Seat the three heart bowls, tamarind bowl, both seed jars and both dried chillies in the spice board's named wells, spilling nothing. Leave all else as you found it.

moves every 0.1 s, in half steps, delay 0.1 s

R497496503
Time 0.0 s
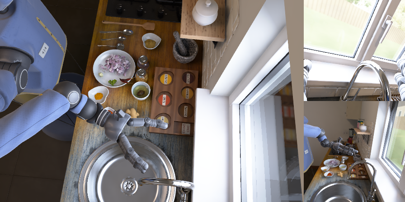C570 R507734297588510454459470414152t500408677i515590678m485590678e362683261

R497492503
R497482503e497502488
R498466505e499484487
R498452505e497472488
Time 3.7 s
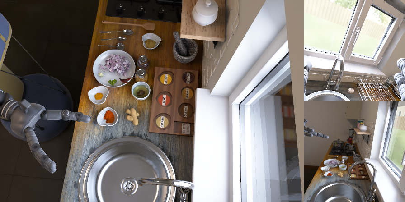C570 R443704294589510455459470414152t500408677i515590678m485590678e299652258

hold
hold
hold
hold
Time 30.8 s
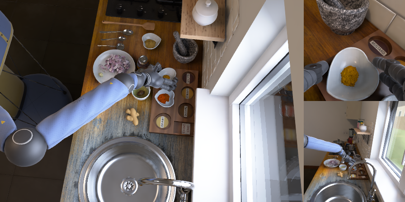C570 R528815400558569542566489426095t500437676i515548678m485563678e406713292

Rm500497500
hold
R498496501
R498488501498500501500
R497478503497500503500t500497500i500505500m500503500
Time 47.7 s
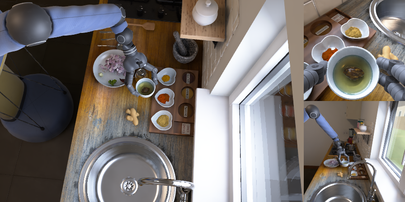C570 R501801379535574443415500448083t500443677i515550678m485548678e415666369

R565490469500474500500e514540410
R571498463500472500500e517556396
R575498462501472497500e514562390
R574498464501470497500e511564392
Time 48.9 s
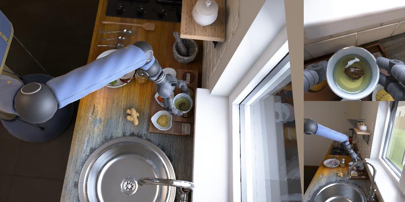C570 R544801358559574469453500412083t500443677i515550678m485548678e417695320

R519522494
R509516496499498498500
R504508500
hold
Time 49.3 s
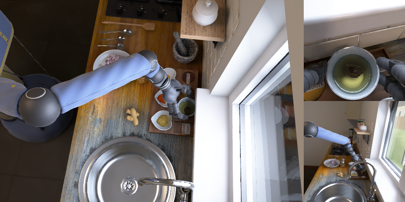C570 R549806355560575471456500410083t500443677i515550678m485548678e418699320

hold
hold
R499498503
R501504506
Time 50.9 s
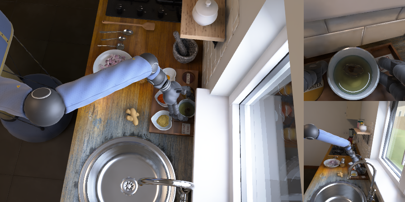C570 R551814357561574471457500410095t500438677i515555678m485554678e420704321

R498496501
Rt500501500
hold
hold
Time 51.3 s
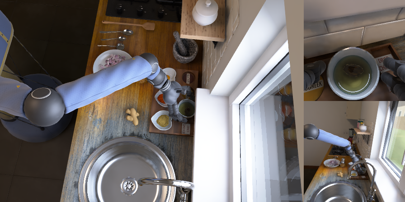C570 R551813357560574471457500410106t500435677i515563678m485563678e420704321

R497486503
R497472503
R490452507500496500500
R480440514499492498500t500504500i500497500m500496500
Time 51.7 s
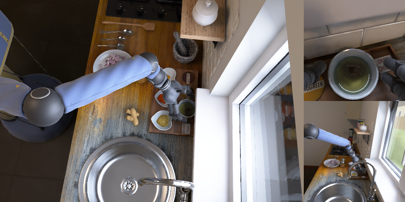C570 R551811357561574471457500410106t500435677i515563678m485563678e420702321

R466440526497482497500t500512500i500489500m500489500
R449454543494474496500i500489500m500489500
R429472556493464494500t500509500i500489500m500489500
R413486570490454493500t500505500i500488500m500488500e461470443
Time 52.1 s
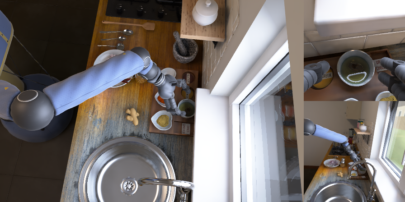C570 R544800362565572477468499405089t500444677i515556678m485555678e414694315

R401492578490448493500i500488500m500489500e457488429
R396494582490446493500t500504500i500495500m500495500e455516415
R398494581490444493500t500504500i500495500m500496500e458524420
R400494580490444493500t500505500e460512435
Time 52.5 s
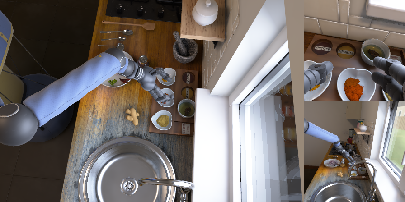C570 R525798378574567496502492400072t500449677i515544678m485544678e405690301

R404492578492446493500t500505500e462504445
R409494576492450493500t500505500
R423494563493458494500t500502500i500498500m500498500
R441496549497466497500t500504499i500496499m500495499
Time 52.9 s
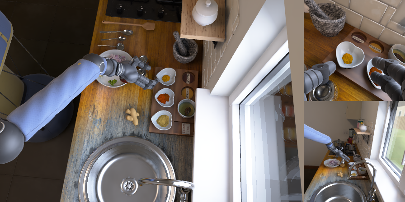C570 R505797395575564519538483409065t500455677i515542678m485542678e398690290

R461498535497476499500t500502500i500500499m500499500
R477498521499484498500i500501500m500501500
R488498512
hold
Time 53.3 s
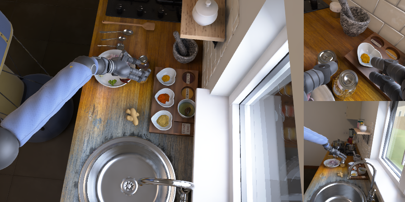C570 R496796402572563530552480417060t500457676i515540678m485540678e395691286

hold
hold
hold
R498504501
R498512501498500501500
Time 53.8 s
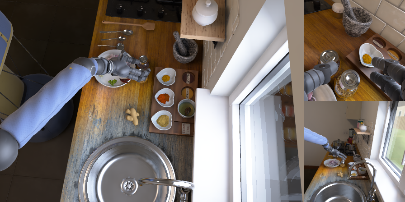C570 R495796403571563532554480418061t500457677i515541678m485541678e395691286

R498524501e508514503
R498532501e511522504
R498536501e507526497
R498532501t500504500i500496500m500496500
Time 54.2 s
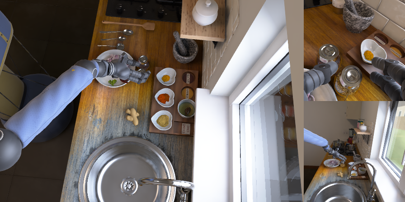C570 R495803402571563531554480418061t500457677i515541678m485541678e396694286

R498524501t500512500i500488500m500488500
R499516503t500512500i500488500m500488500
Rt500512500i500488500m500488500
Rt500501500i500488500m500488500
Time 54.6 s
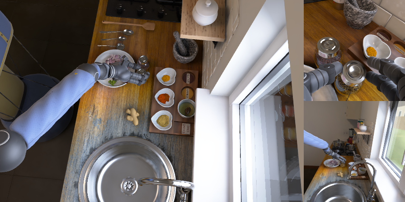C570 R495808402571563531554480418042t500467677i515531678m485532678e398698286

R498498501t500501500i500499500m500498500
Rt500506498i500499499m500496498
Rt500512497i500498498m500494497
Rt500514496i500494498m500491497
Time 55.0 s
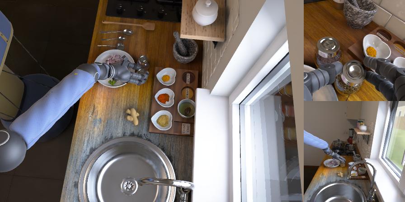C570 R495808402571563531554480418038t500468677i515526678m485531679e398698286

Ri500495498m500489497
Rt500511497i500496499m500486497
R498496501
R498486501
R499474503
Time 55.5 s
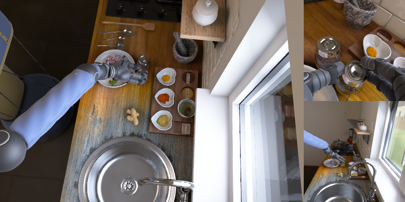C570 R495808402571563531554480418033t500471676i515520676m485533679e398698286

R502450504500502500500
R507432501500504500500
R523424496500510500500e494454516
R540428491498518501500
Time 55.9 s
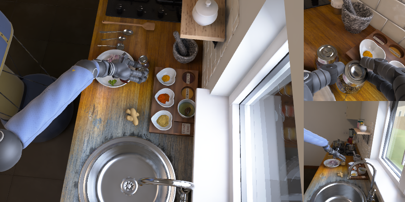C570 R496799402571563530553480418033t500471676i515520676m485533679e396693286

R561446485497530499500
R580470477497540499500
R601492472499548498500
R613506469499554498500e571508608
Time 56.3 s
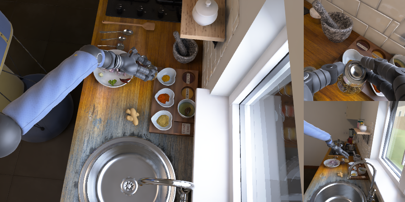C570 R508789398576563516536480409033t500471676i515520676m485533679e400684296

R619516466497556499500e577522623
R618516469497556499500e576532630
R609514470497554499500
R600512473497550497500
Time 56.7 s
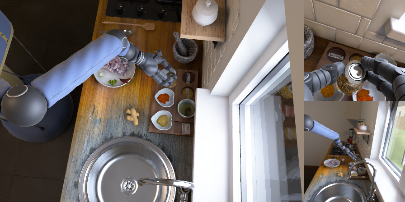C570 R534792389576564487500480402033t500471676i515520676m485533679e414687319

R580516477498540496500
R560520482498528496500i500499500m500484496
R538520487497516499500
R520516495
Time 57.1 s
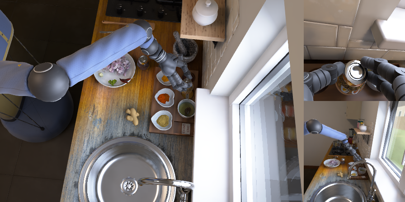C570 R551796383569564466472480406033t500471676i515520676m485533679e424697340

R506508499499502498500
hold
R496498502499500498500
hold
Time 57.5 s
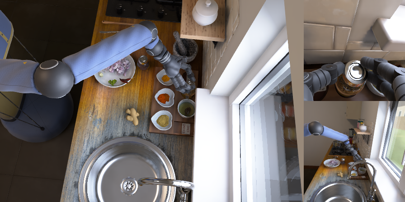C570 R554798382568563463469480407033t500471676i515520676m485533679e426700343

hold
R499500503
R498506501
R498512501
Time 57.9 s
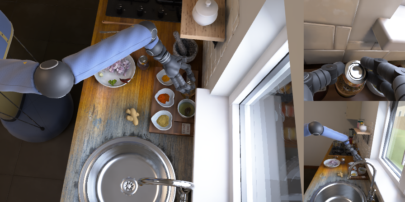C570 R554799382568563463469479407033t500471676i515520676m485533679e426700343

R497516499
R498518501
R498518501t500507498m500488497
R499512503t500502499m500496499
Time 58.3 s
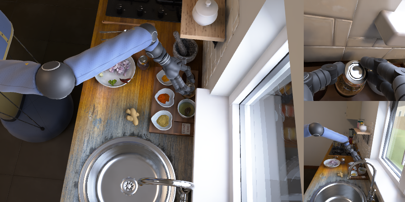C570 R554802382568563463469479407033t500471676i515520676m485533679e426702343

R498506501t500499500i500501500m500501500
Rt500498500i500503500m500502500
R496494502t500497500i500504500m500503500
Rt500496500i500505500m500504500
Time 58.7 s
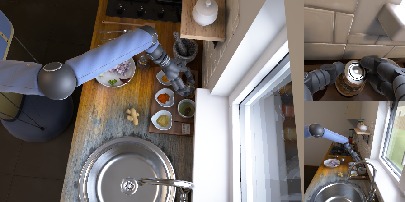C570 R555805382568563463469479407036t500469676i515521676m485534679e427704343

Rt500492500i500514501m500508499
Ri500513501m500505499
Ri500511501m500500499
R499496503i500506501
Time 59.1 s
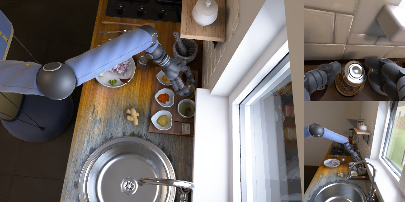C570 R555805382568563463469479407051t500462676i515532677m485541678e427703343

R499486503
R495474504t500496500i500505501m500502500
R486458508500496500500
R476448515500492500500t500497500i500504500
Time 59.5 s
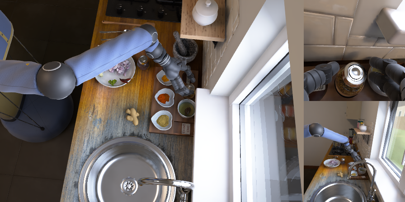C570 R554803382568563463469479407056t500460676i515538678m485539678e426702343

R458454528500486500500
R437468541500480500500
R418478552500474500500e476462456
R403484563501470502500
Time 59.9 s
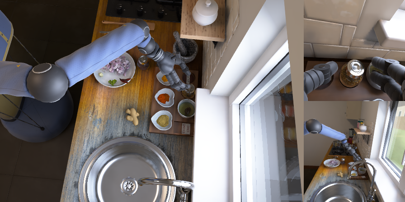C570 R546794387572563470478479405061t500457676i515541678m485541678e423694336

R394486567501466502500
R390486572501464502500
R392486571501464502500
R393488570501464502500
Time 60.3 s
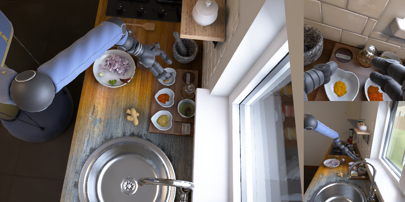C570 R525791401577562488501479402061t500457676i515542678m485541678e416686326

R400492565501466502500e476486462
R412498557501472502500e482490471
R430514549501480502500
R447528539501486502500
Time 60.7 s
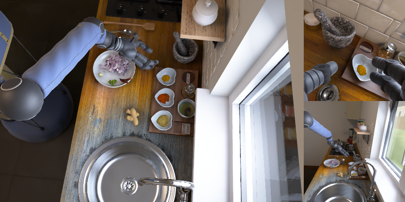C570 R505790415578563505523479405061t500457676i515542678m485541678e411681319

R467532524
R480522514
R490510507
hold
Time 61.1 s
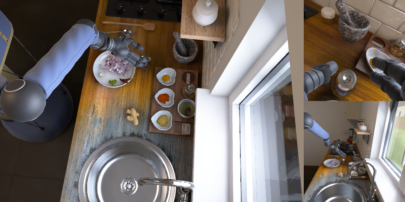C570 R497796420577563510529480406061t500457676i515542678m485541678e413684319

hold
hold
R500504504
R500512504
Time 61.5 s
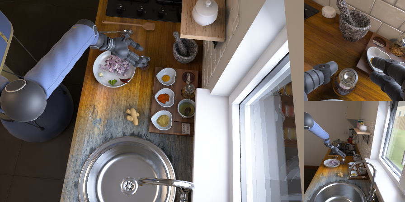C570 R497796420577563510529480406061t500457676i515542678m485541678e413684319

R501524506499500498500
R501532506
R500538504
R500534504t500504500i500496500m500496500
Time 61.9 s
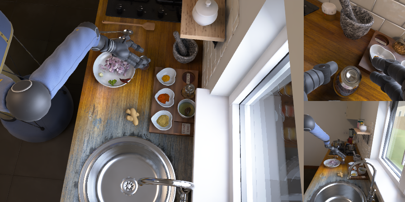C570 R497802421577563510529479407061t500457676i515542678m485541678e415688320

R497526503t500512500i500488500m500488500e507520501
R497516503
Rt500512500i500488500m500488500
Rt500508500i500488500
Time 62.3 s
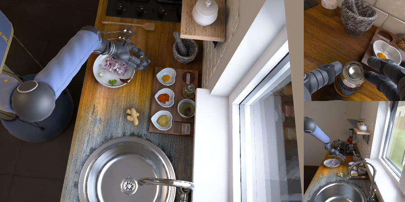C570 R497808421577563510529479407042t500467676i515532678m485532678e416691321

Rt500498500i500488500m500501500
Rt500504498i500500499m500496498
Rt500508497i500500498m500492497
Rt500514496i500499498m500489497
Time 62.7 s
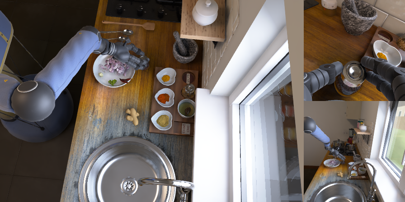C570 R497808421577563510529479407037t500467676i515523678m485532678e417692321

Rt500512497
Rm500488497
hold
R496496502
R496488502
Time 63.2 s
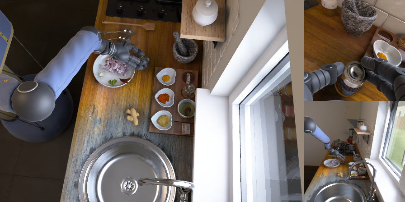C570 R497808421577563510529480407034t500470676i515521676m485533678e417692321

R499476503
R503454503500498500500
R511438500
R525434493500494500500
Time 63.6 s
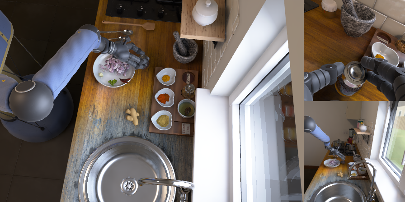C570 R498803421577563511530480407034t500470676i515521676m485533678e415689320

R543440487500492500500e475478465
R567456479500488500500
R589474473500482500500
R605490466500480500500
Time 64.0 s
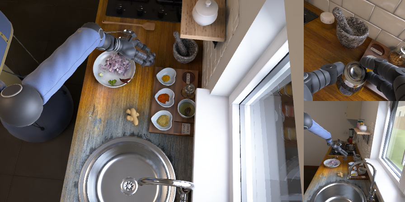C570 R507791419576563515535480408034t500470676i515521676m485533678e410684314

R615496463500478500500
R617498463502478499500e504540479
R615498463501476497500e508538490
R604500468501478497500
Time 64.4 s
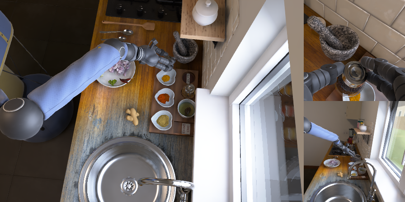C570 R531791411573564526548480415034t500470676i515521676m485533678e410691308

R592508471502482499500
R573522478502488499500
R554534482499494498500
R533530490499498498500
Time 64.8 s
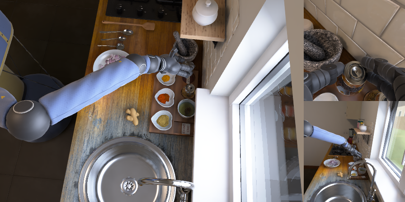C570 R551793405569563536559480422034t500470676i515521676m485533678e413698309

R516520497
R504506500
hold
hold
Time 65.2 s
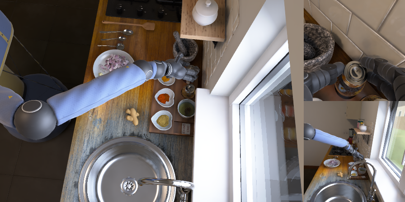C570 R556798403569563536560480423034t500470676i515521676m485533678e415702311

hold
hold
hold
hold
